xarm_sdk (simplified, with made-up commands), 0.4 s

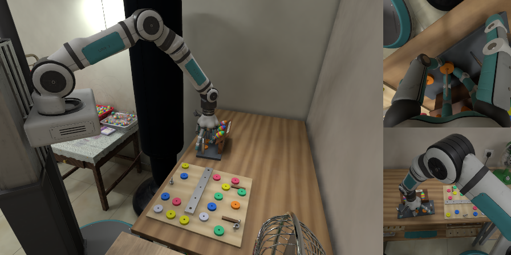R 662 32 31, 1 0 -100, 77 -64 1, 27, tips 0 -21 146, 100 -33 139, 13 17 147, -13 17 146, -100 -33 139. Camera 169 -811 612, 38 80 -46, 90 -43 1
arm.set_servo_cartesian([661.5, 32.3, 30.8, 179.6, 0.0, 50.2])
arm.set_gripper_position(143)
arm.move_thumb(0.0, -21.3, 146.4)
arm.move_index(100.3, -32.6, 139.0)
arm.move_middle(12.7, 16.9, 146.6)
arm.move_ring(-12.6, 17.5, 146.1)
arm.move_little(-100.0, -32.6, 139.4)

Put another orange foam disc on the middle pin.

arm.set_servo_cartesian([661.0, 32.4, 31.3, 179.6, 0.0, 50.2])
arm.set_gripper_position(195)
arm.move_thumb(0.0, -26.5, 146.4)
arm.move_index(99.5, -32.2, 139.7)
arm.move_middle(15.3, 20.5, 146.3)
arm.move_ring(-15.2, 21.0, 146.2)
arm.move_little(-98.4, -32.3, 140.4)
